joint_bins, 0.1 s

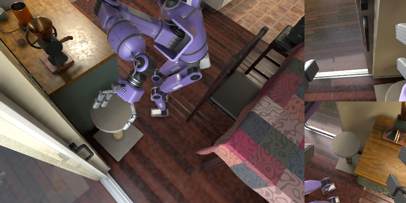R joints 113 80 -10 119 -54 90 33, 376 -76 1403, 29 70 -65, 85 -50 -16, 128. L joints 143 33 86 120 110 76 -82, 371 667 1231, 48 59 -64, 77 -63 0, 128. Torso joints 419. Camera 274 939 1910, -8 -46 -88, -100 0 10

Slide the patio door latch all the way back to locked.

done
